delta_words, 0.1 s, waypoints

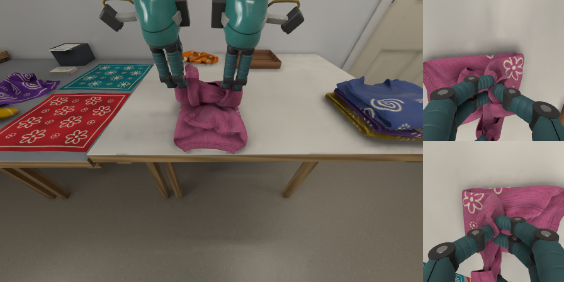R 40 136 319, -5 94 34, -1 34 -94, 0, tips 0 -7 144, 12 10 146, -12 6 145. L -69 134 325, 5 94 35, 1 -35 94, 0, tips 0 7 143, 12 -7 145, -12 -9 146. Base. Head 0 45. Camera 1048, 0 71 71, 100 0 0

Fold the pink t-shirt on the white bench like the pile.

R down 5 near 10 tipaway 0t500511495i500489496m500493497 L down 5 near 10t500490495i500507497m500510496 B500500500 E500500
